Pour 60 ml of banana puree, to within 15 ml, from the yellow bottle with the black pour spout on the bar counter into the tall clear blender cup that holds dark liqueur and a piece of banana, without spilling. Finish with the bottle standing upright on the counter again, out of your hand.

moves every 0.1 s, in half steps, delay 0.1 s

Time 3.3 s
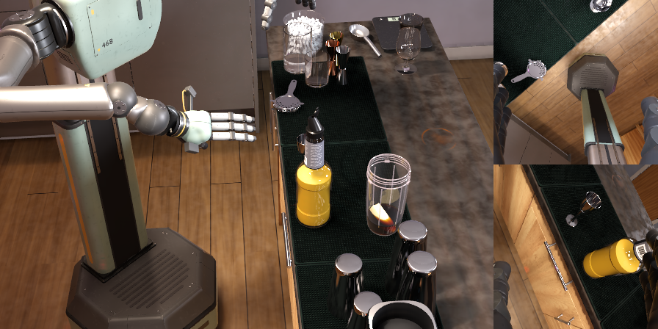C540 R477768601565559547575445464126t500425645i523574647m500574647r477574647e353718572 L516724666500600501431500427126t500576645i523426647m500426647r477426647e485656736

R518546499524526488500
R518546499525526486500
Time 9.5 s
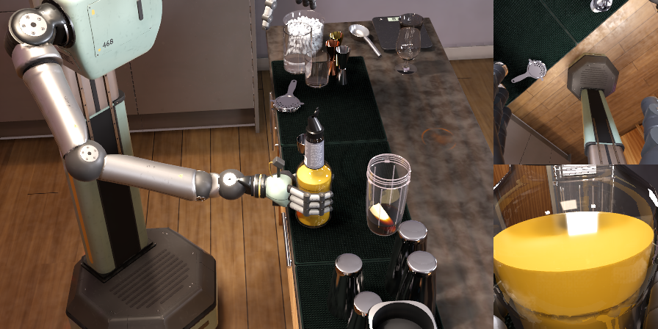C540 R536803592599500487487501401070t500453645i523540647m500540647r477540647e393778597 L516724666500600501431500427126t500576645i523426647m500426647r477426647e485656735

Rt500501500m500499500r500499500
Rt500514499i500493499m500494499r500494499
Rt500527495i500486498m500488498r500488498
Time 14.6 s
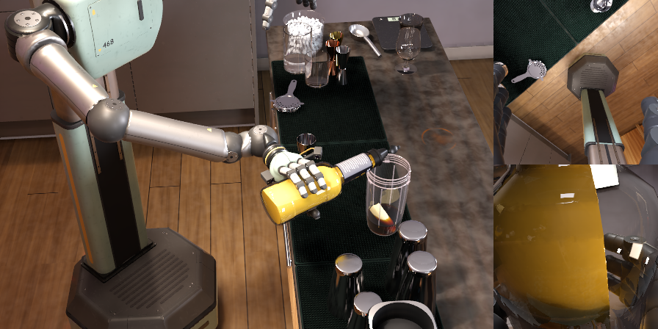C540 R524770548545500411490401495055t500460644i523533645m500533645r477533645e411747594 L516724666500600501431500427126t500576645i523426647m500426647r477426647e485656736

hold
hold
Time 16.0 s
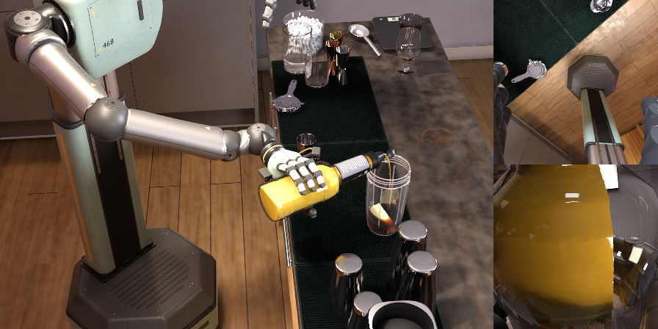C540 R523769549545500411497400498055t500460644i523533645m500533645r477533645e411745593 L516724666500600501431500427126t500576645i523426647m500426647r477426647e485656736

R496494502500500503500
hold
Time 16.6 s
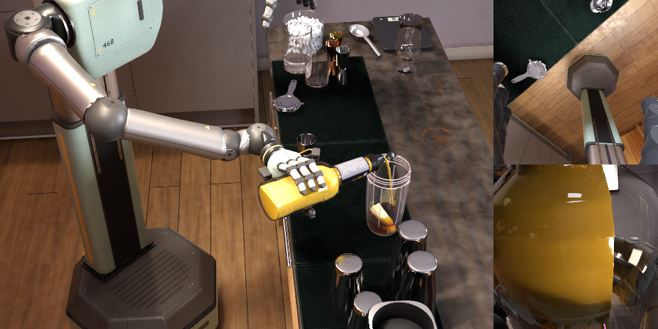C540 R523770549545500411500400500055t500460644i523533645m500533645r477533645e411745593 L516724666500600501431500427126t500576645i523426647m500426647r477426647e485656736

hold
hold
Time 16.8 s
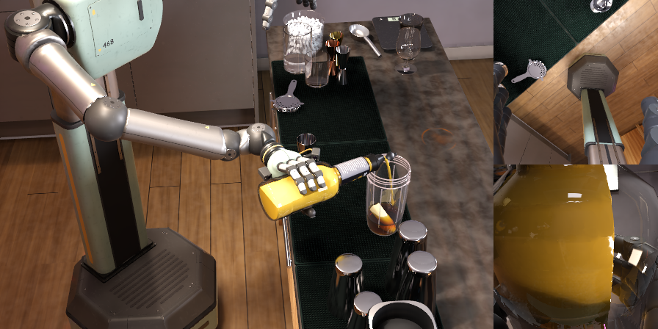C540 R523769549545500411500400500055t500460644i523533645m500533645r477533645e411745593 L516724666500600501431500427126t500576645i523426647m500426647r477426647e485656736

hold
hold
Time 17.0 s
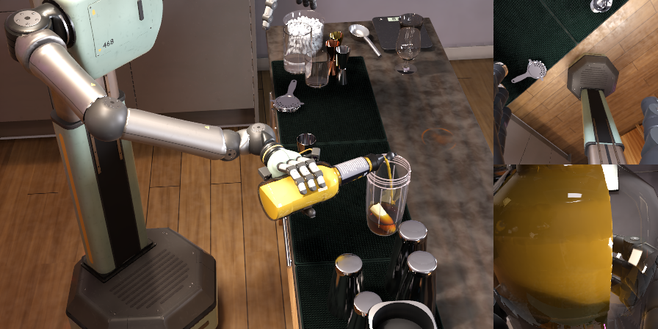C540 R523769549545500411500400500055t500460644i523533645m500533645r477533645e411745593 L516724666500600501431500427126t500576645i523426647m500426647r477426647e485656736

hold
hold
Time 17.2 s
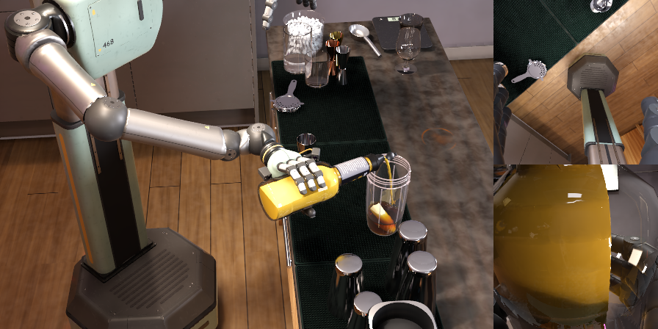C540 R523769549545500411500400500055t500460644i523533645m500533645r477533645e411745593 L516724666500600501431500427126t500576645i523426647m500426647r477426647e485656736

hold
hold
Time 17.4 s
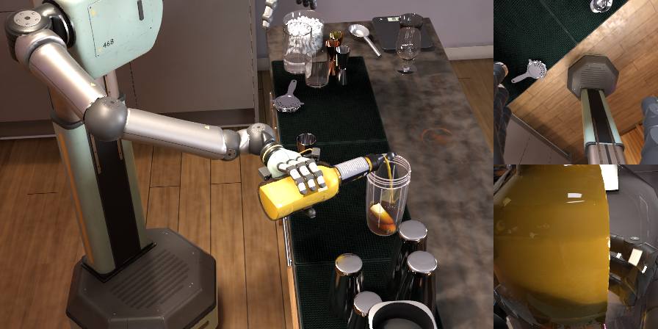C540 R523769549545500411500400500055t500460644i523533645m500533645r477533645e411745593 L516724666500600501431500427126t500576645i523426647m500426647r477426647e485656736

hold
hold
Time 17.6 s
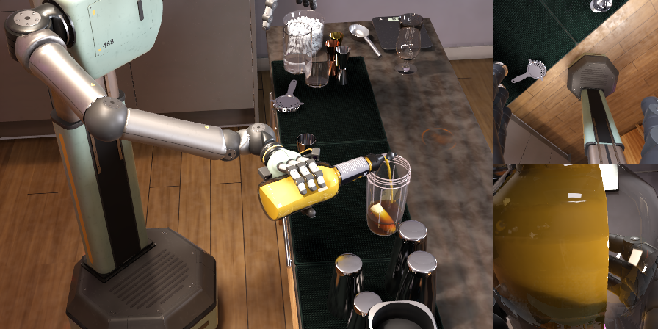C540 R523769549545500411500400500055t500460644i523533645m500533645r477533645e411745593 L516724666500600501431500427126t500576645i523426647m500426647r477426647e485656736

hold
R498492503505500494500
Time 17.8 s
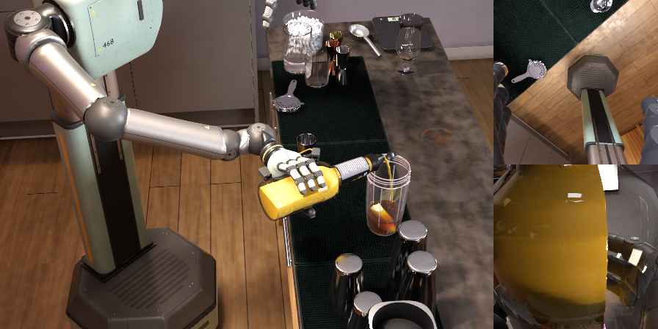C540 R523769549545500411500400500055t500460644i523533645m500533645r477533645e411745593 L516724666500600501431500427126t500576645i523426647m500426647r477426647e485656736

R498492503508500489500
R496494502512500481500
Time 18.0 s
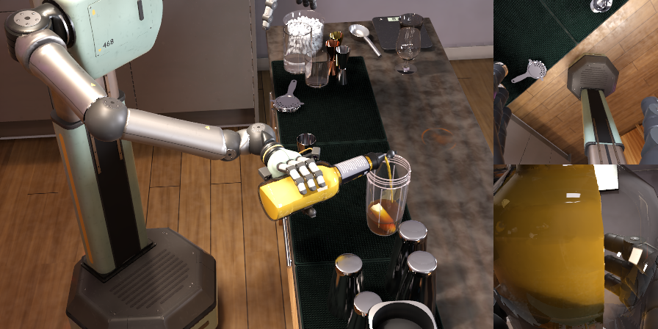C540 R523769549545500411497400498055t500460644i523533645m500533645r477533645e411745593 L516724666500600501431500427126t500576645i523426647m500426647r477426647e485656736

R496494502515500474500
R495494504517500470500
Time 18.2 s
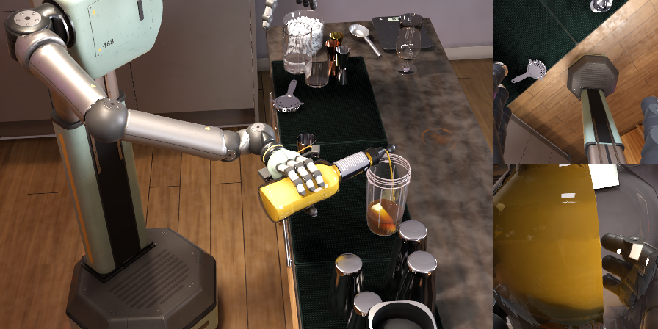C540 R523769549545500411489401494055t500460644i523533645m500533645r477533645e411746593 L516724666500600501431500427126t500576645i523426647m500426647r477426647e485656736

R496494505518500469500
R496494502518500466500
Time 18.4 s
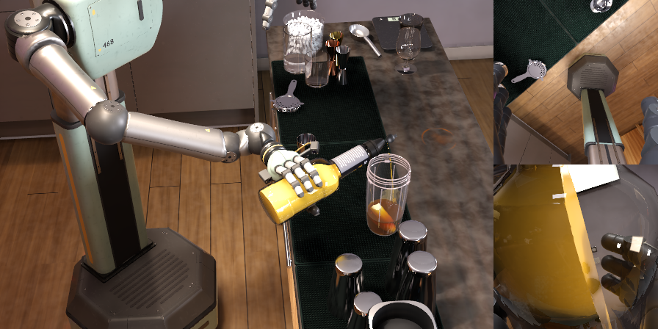C540 R523769549545501411477403488055t500460644i523533645m500533645r477533645e410747593 L516724666500600501431500427126t500576645i523426647m500426647r477426647e485656736

R498496503517500468500e504514508
R496498505517496470500
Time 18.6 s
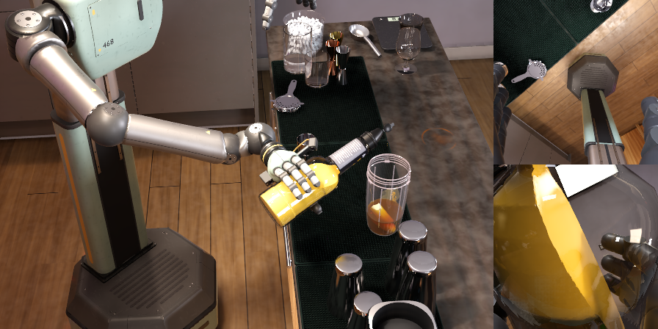C540 R523770549545500411464408482055t500460644i523533645m500533645r477533645e410749594 L516724666500600501431500427126t500576645i523426647m500426647r477426647e485656736

R496496505517490470500
R495500506518486473500
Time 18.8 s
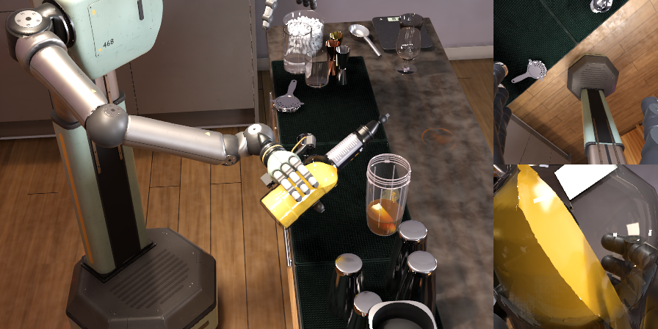C540 R523770549546500411457413477055t500460644i523533645m500533645r477533645e410750594 L516724666500600501431500427126t500576645i523426647m500426647r477426647e485656736

R498502513518482476500
R498502516517478478500
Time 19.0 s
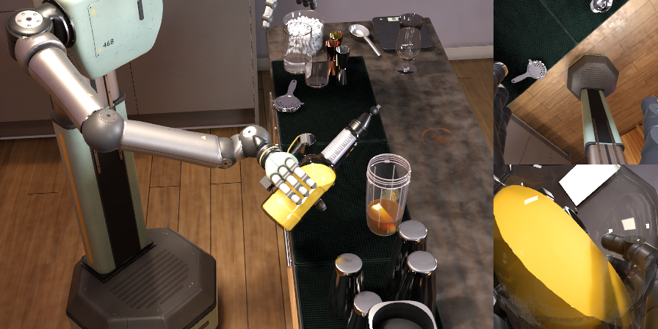C540 R523771550552501415447422467055t500460644i523533645m500533645r477533645e408753593 L516724666499600501431500427126t500576645i523426647m500426647r477426647e485656736

R500502520516476479500
R501504526517474480500e465520484
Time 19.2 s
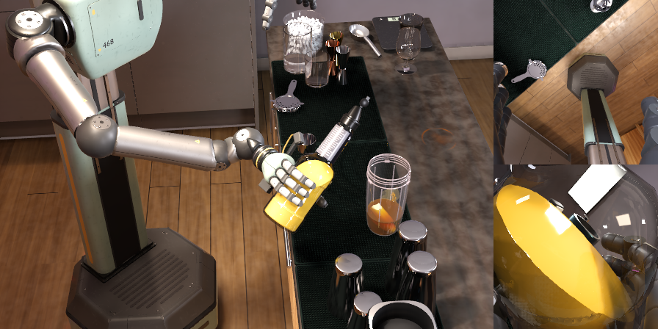C540 R524771552560501420444429458055t500460644i523533645m500533645r477533645e404755591 L516724666499600501431500427126t500576645i523426647m500426647r477426647e485656736

R502506531518472483500e468518483
R505508534516472485500e471518488
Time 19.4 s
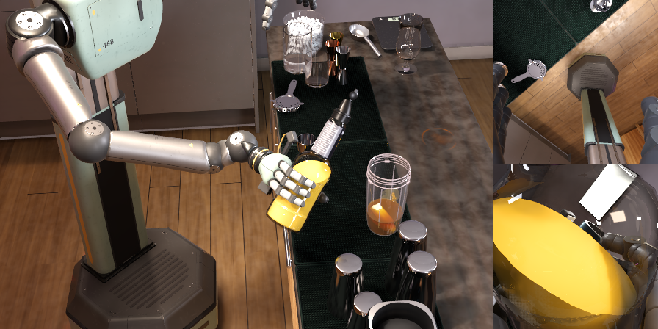C540 R524772555567500426443436448055t500460644i523533645m500533645r477533645e400757589 L516724666499600501431500427126t500576645i523426647m500426647r477426647e485656736

R507510538519472484500e473518492
R508512543521472486500e475518494
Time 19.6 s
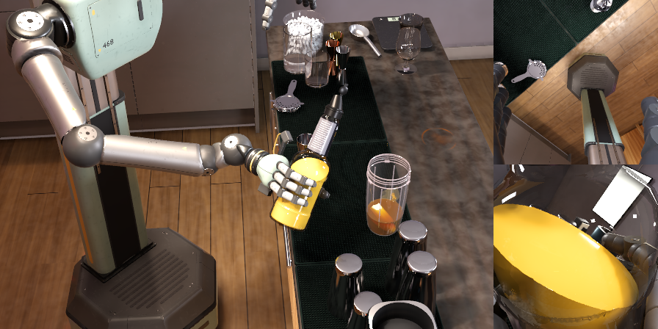C540 R526774558575500434445443439055t500460644i523533645m500533645r477533645e396759588 L516724666500600501431500427126t500576645i523426647m500426647r477426647e485656736

R506514545520472487500e478518496
R508516546520472490500e484516498
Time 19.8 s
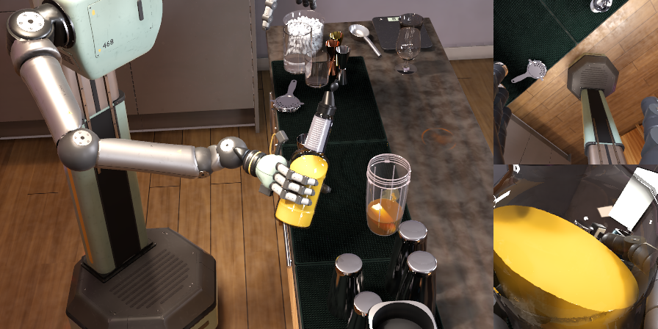C540 R527776563581500442449451429055t500460644i523533645m500533645r477533645e393761587 L516724666500600501431500427126t500576645i523426647m500426647r477426647e485656736

R510518550522470491500e486514499
R512520551522472491500e492516504
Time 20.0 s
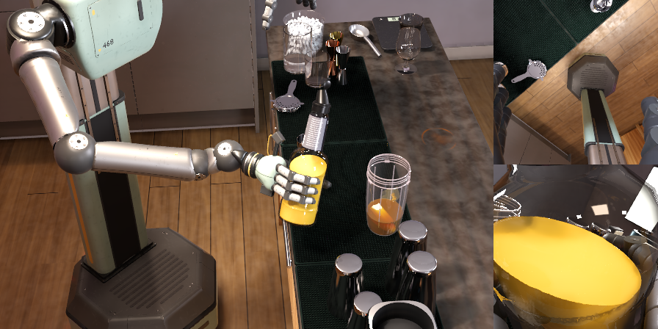C540 R528778568587500451455459421055t500460644i523533645m500533645r477533645e391763587 L516724666500600501431500427126t500576645i523426647m500426647r477426647e485656736

R512524554522472491500e498516506
R512524554524474491500e501516508
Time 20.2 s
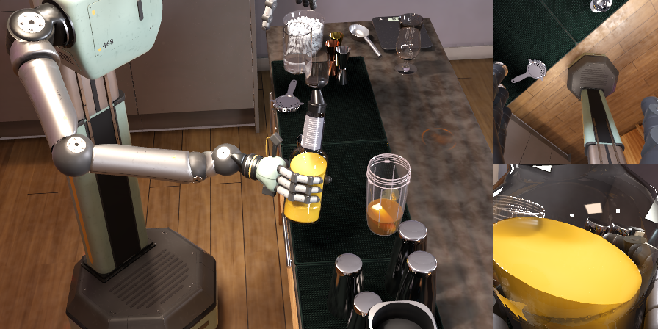C540 R530781573592500460462468413055t500460644i523533645m500533645r477533645e389765587 L516724666500600501431500427126t500576645i523426647m500426647r477426647e485656736

R512528554525474494500e504518511
R512532551526476495500e506520515
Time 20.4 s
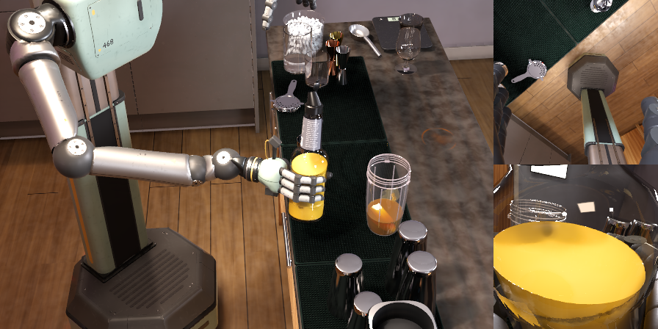C540 R532785579595499470470477407055t500460644i523533645m500533645r477533645e389767588 L516724666500600501431500427126t500576645i523426647m500426647r477426647e485656736

R511540548528478496500e511522518
R509544544525482496500e513526522
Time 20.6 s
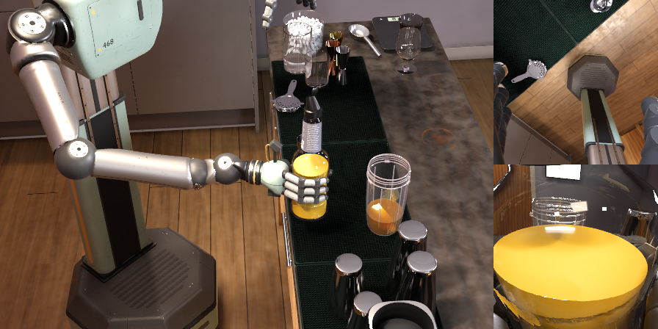C540 R534789585598500478478488403055t500460644i523533645m500533645r477533645e389770590 L516724666500600501432500427126t500576645i523426647m500426647r477426647e485656736

R507548540521486498500e519526524
R504544528513492500500e516520522
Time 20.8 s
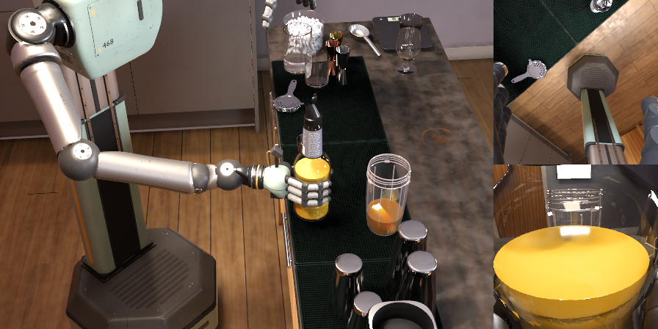C540 R535794588599499483483495402055t500460644i523533645m500533645r477533645e390773592 L516724666500600501431500427126t500576645i523426647m500426647r477426647e485656736

R501530516
R498518506
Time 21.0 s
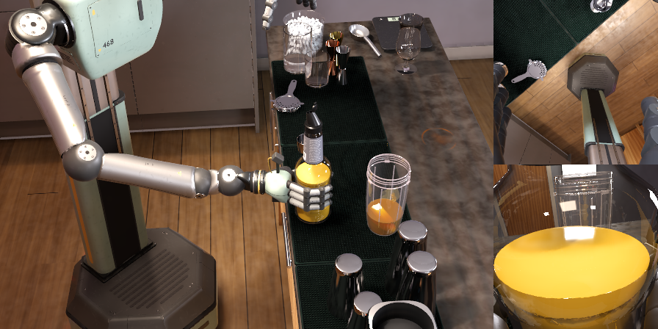C540 R536800592599499487487501401055t500460644i523533645m500533645r477533645e392776595 L516724666500600501431500427126t500576645i523426647m500426647r477426647e485656736

R498506503
hold
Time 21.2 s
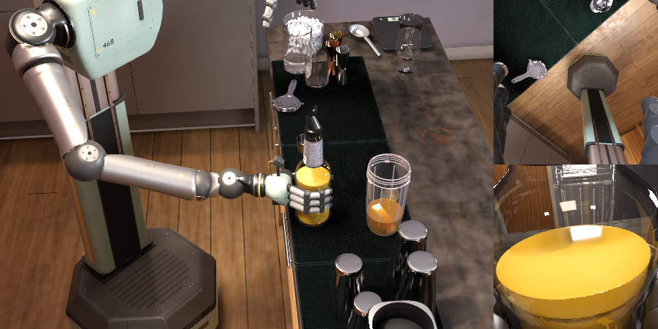C540 R536802592599499487487501401055t500460644i523533645m500533645r477533645e392777596 L516724666500600501431500427126t500576645i523426647m500426647r477426647e485656736

hold
hold
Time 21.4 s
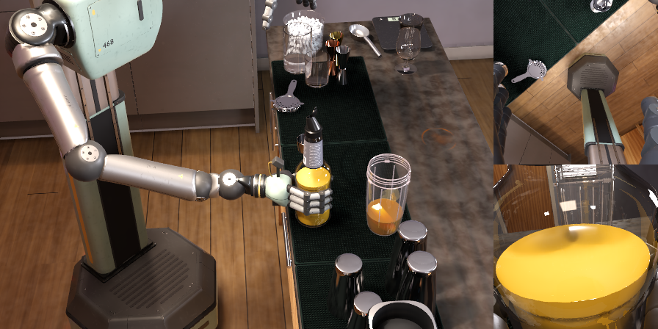C540 R536803592599499487487501401055t500460644i523533645m500533645r477533645e392777596 L516724666500600501431500427126t500576645i523426647m500426647r477426647e485656736

R496494502499500504500
R496498502499500502500t500523495i500491499m500490499r500490498
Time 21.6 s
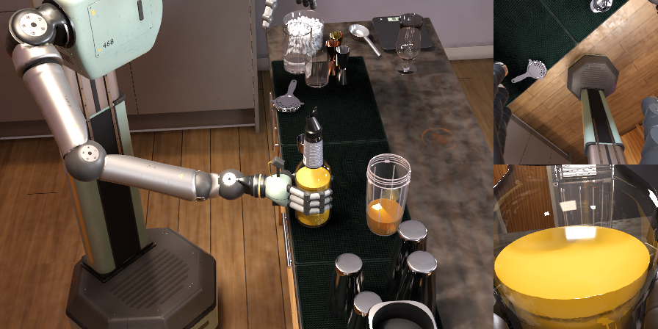C540 R536803592599500487487501401055t500460644i523533645m500533645r477533645e392777596 L516724666500600501431500427126t500576645i523426647m500426647r477426647e485656736

Rt500508499i500497500m500497500r500497500
Rt500499500i500500501m500500501r500500501
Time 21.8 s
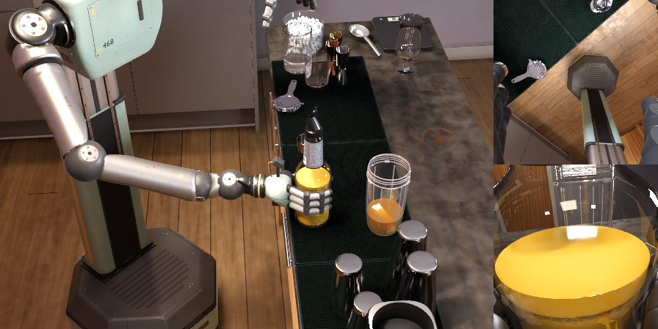C540 R536803592599499487487500401056t500460644i523533645m500533645r477533645e392777596 L516724666500600501431500427126t500576645i523426647m500426647r477426647e485656736

Ri500501500m500501500r500501500
Rt500501500
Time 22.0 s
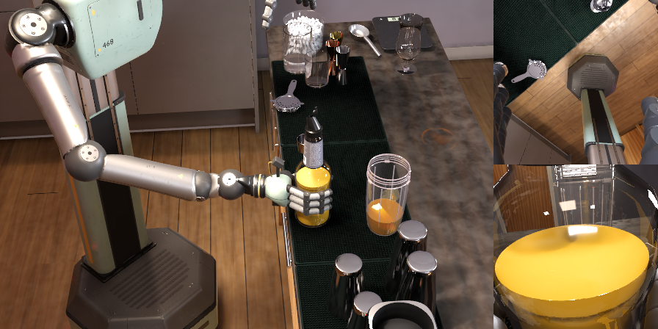C540 R536803592599499487487500401060t500457644i523535646m500535646r477535646e392777596 L516724666500600501431500427126t500576645i523426647m500426647r477426647e485656736

Rt500501500r500501500
Rt500499500i500502500m500502500r500502500
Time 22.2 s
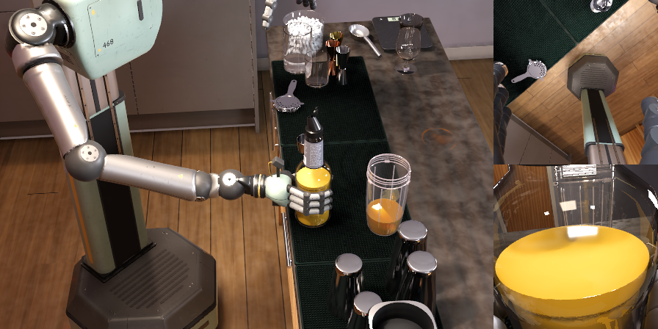C540 R536803592599499487487500401061t500456644i523535645m500535646r477535646e392777596 L516724666500600501431500427126t500576645i523426647m500426647r477426647e485656736

Rt500495500i500509500m500509500r500509500
Rt500491501i500514501m500515501r500514501
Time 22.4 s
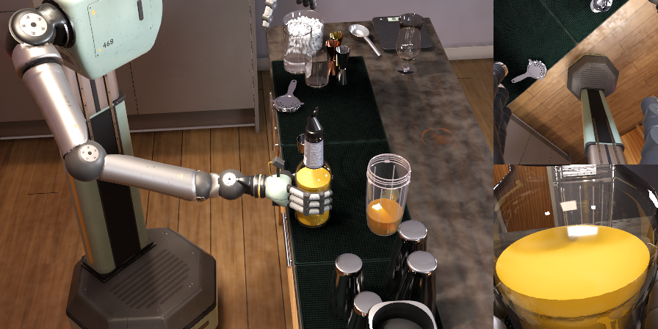C540 R536803592599500487487500401062t500456644i523536645m500536646r477536646e392777596 L516724666500600501431500427126t500576645i523426647m500426647r477426647e485656736

Rt500487501i500518500m500519500r500518500
R497500500t500488501i500514500m500513500r500513500
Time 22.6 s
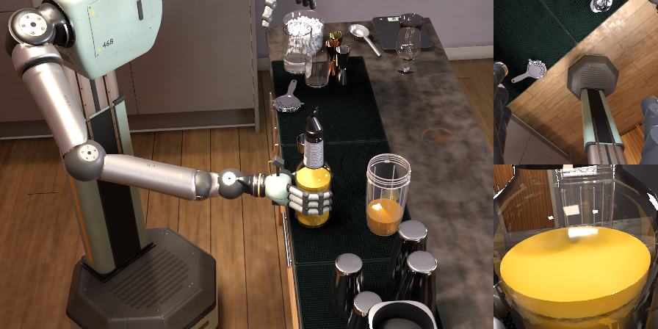C540 R536803593599500487487500401078t500450644i523546646m500546646r477546646e392777596 L516724666500600501431500427126t500576645i523426647m500426647r477426647e485656736

Rt500489500i500510500m500509500r500510500
Rt500489500i500508500m500508500r500509500
